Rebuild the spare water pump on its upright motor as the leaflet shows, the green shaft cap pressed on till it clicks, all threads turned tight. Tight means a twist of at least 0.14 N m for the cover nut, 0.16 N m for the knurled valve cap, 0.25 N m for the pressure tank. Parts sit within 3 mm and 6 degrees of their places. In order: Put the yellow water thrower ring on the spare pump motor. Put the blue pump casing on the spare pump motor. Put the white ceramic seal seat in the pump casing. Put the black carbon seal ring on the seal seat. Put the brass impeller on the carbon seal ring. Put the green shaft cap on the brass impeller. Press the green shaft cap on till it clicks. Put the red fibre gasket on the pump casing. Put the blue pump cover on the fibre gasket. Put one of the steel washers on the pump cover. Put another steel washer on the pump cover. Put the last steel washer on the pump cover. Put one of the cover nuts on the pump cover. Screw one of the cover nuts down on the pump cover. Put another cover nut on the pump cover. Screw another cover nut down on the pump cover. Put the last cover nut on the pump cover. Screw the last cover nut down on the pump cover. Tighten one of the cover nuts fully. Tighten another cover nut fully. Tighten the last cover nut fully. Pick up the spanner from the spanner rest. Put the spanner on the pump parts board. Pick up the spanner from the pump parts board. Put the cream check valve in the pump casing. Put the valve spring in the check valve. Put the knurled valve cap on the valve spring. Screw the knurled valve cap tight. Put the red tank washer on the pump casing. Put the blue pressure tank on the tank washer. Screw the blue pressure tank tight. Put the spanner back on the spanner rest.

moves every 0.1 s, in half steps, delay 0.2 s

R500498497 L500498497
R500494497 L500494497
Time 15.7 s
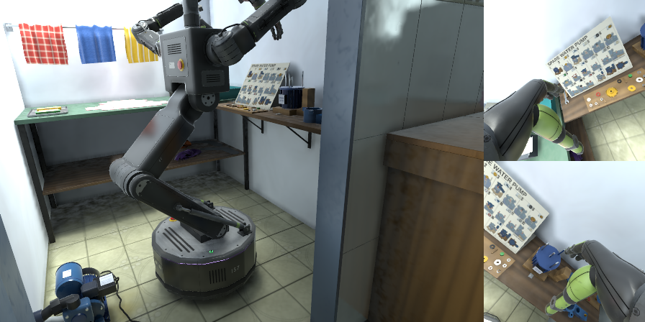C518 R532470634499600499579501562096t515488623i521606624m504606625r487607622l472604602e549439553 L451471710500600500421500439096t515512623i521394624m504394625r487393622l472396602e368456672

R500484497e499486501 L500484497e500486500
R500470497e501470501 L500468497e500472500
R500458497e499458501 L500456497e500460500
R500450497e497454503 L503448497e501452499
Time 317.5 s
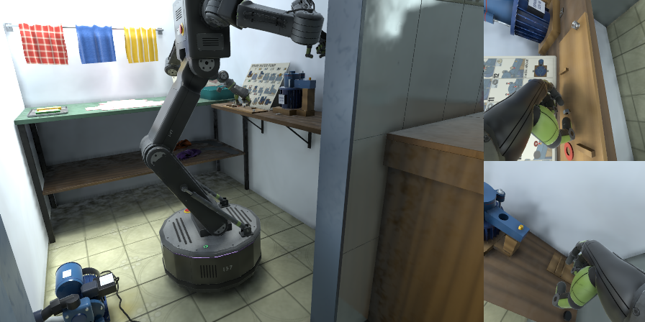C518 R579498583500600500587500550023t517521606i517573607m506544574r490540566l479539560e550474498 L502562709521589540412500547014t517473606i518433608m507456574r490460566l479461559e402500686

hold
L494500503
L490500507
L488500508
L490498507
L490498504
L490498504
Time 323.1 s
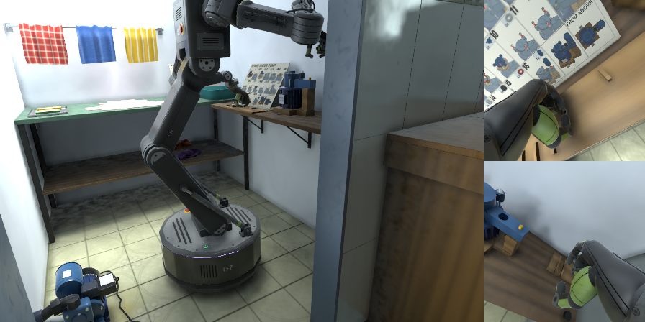C518 R579498582500600500587500550023t517521606i517573607m506544574r490540566l479539560e550474498 L499565711500600500413500451003t517467606i519442607m507456571r490460564l479461557e412521663

L496500498r500499498
L496494498m500500499
L497486500
L500474500
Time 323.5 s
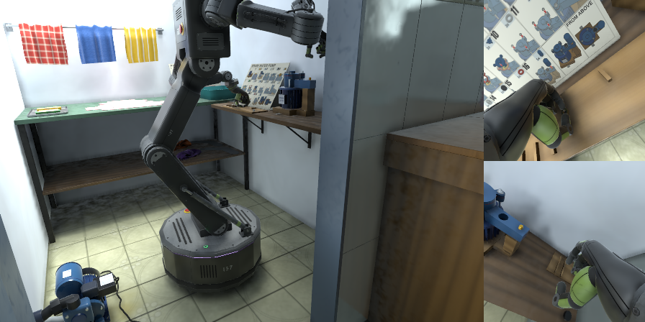C518 R579498582500600500587500550023t517521606i517573607m506544574r490540566l479539560e550474498 L499565711500600500413500451002t518466606i518442608m507456569r490459561l478460555e412521663

L500468500
L499478499
hold
hold
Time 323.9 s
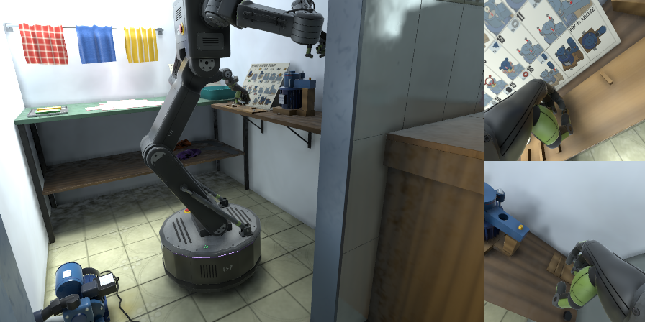C518 R579498582500600500587500550023t517521606i517573607m506544574r490540566l479539560e550474498 L499560711500600500413500451002t518466606i518442608m507456568r490459561l478460555e412520664

hold
Le484482525
Le469460552
L499496501e465448563
Le471444564
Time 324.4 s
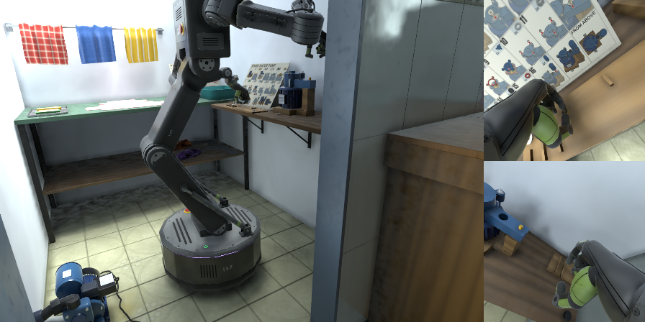C518 R579498582500600500587500550023t517521606i517573607m506544574r490540566l479539560e550474498 L499560711500600500413500451002t518466606i518442608m507456568r490459561l478460555e409517670

Le477442564
Li501503498e482440561
Le490440558
Le497438556
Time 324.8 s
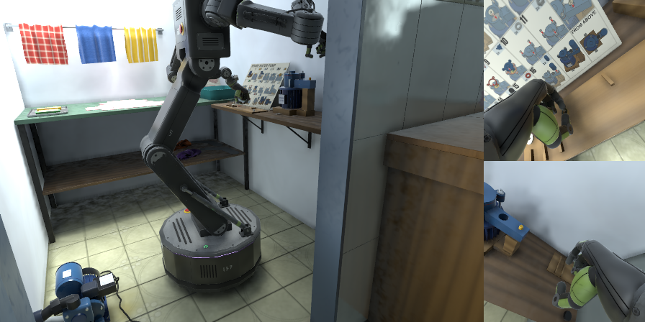C518 R579498583500600500587500550023t517521606i517573607m506544574r490540566l479539560e550474498 L499560711500600500413500451002t518466606i518442608m507456568r490459561l478460555e404504683

L497498500e503436554
L497496500e506440548
L499478499e504450537
L503458497501498499500e500462524
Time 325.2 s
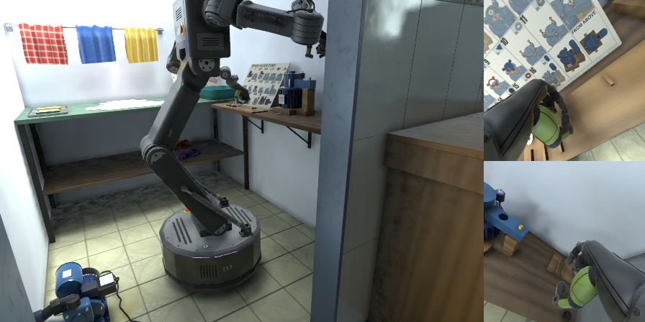C518 R579498583500600500587500550023t517521606i517573607m506544574r490540566l479539560e550474498 L499560711500600500413500452002t518466606i519443608m507456568r490459561l478460555e404491694

L512438492501490499500
L521428487500482500500
L535416482500474500500
L544408480500470500500
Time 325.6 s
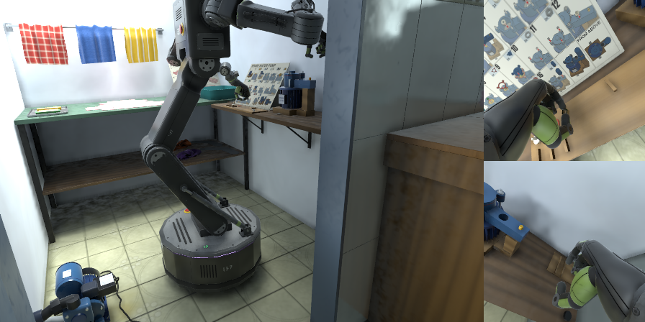C518 R579498583500600500587500550023t517521606i517573607m506544574r490540566l479539560e550474498 L501551710500600500415501447002t518466606i519443608m507456568r490459561l478460555e405487698

L548408473500468500500
L551412467500466500500
L556420461499468501500
L562428452500470503500e633540502
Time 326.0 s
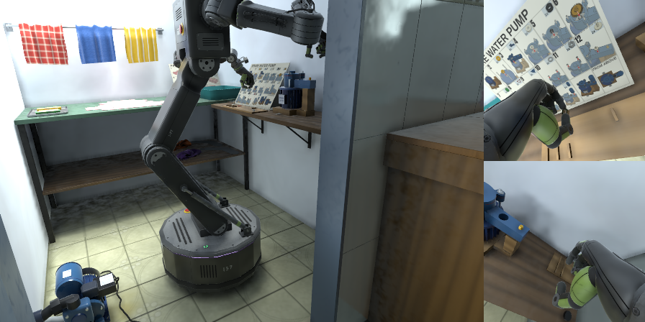C518 R579498583500600500587500550023t517521606i517573607m506544574r490540566l479539560e550474498 L511532705501600500429501430002t518466606i519443608m507456568r490459561l478460555e420494700

L568440444501474501500e642534491
L571450442500476500500e643530477
L566460441500480500500e626506481
L557468446500484500500e598448517
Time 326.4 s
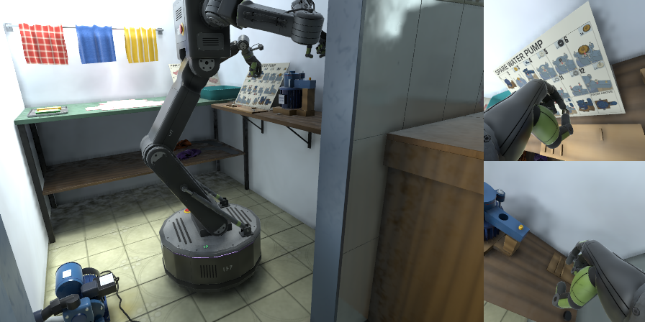C518 R579498583500600500587500550023t517521606i517573607m506544574r490540566l479539560e550474498 L525519695500600500445500416002t518466606i519443608m507456568r490459561l478460555e449502698

L551472455500486500500e580402541
L549474459500484500500e582386537
L554472452499482499500e590390516
L561470445499482499500e597396494
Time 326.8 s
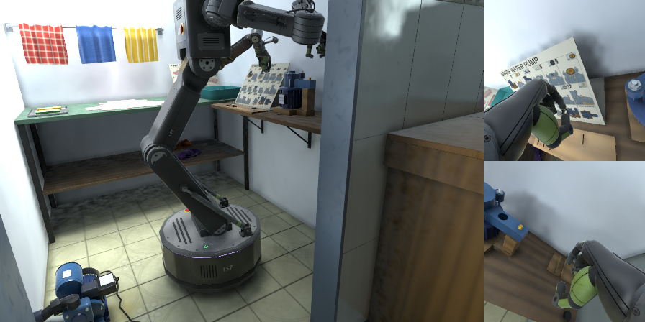C518 R579498582500600500587500550023t517521606i517573607m506544574r490540566l479539560e550474498 L537512684500600500456500410002t518466606i519443608m507456568r490459561l478460555e469486703

L569466439500480500500e604404472
L572464436500478500500e605418449
L574466436499478499500e595428439
L574474439499480499500e586444428
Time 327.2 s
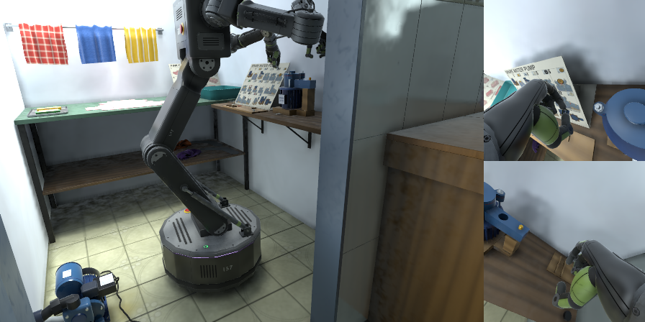C518 R579498582500600500587500550023t517521606i517573607m506544574r490540566l479539560e550474498 L551506672500600501470501405002t518466606i519443608m507456568r490459561l478460555e490466697

L569488449500484500500e571456429
L567500458499488499500e561460430
L566512468499488499500e550466433
L560514474499490499500e543478434
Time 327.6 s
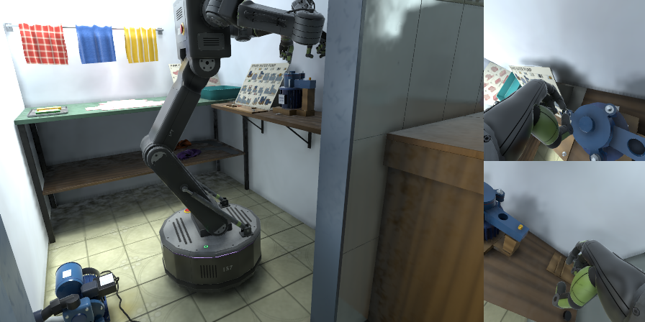C518 R580498582500600500587500550023t517521606i517573607m506544574r490540566l479539560e550474498 L567503659499600501483500401002t518466606i519443608m507456568r490459561l478460555e506455683

L546514480500492497500e534496445
L526510487e522506464
L509506495e509506484
hold
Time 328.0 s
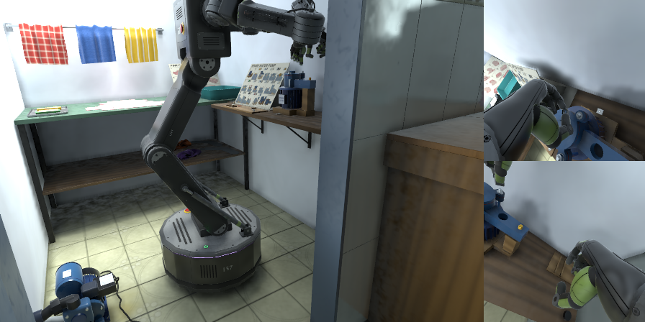C518 R580498582500600500587500550023t517521606i517573607m506544574r490540566l479539560e550474498 L579506654500600500490500400002t518466606i519443608m507456568r490459561l478460555e513452671

hold
hold
hold
hold
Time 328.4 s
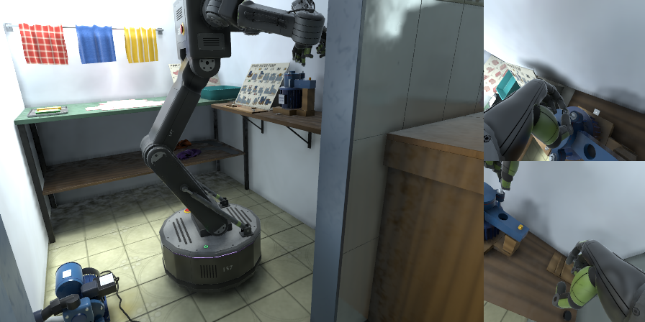C518 R579498582500600500587500550023t517521606i517573607m506544574r490540566l479539560e550474498 L580507654500600500490500400002t518466606i519443608m507456568r490459561l478460555e513452671

L496498504
hold
hold
hold
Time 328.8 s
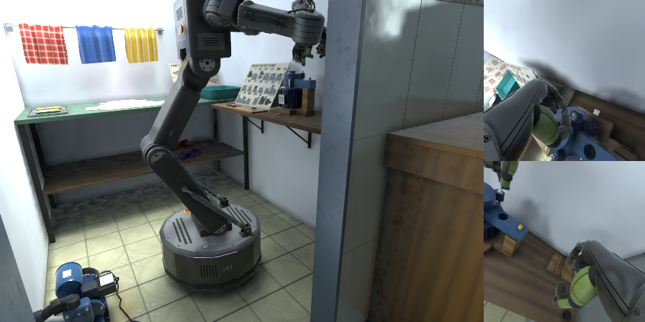C518 R580498582500600500587500550023t517521606i517573607m506544574r490540566l479539560e550474498 L580507654500600500490500400002t518466606i519443608m507456568r490459561l478460555e513452671

L496508501
L493516501
L494518503
L497514503
L496508501
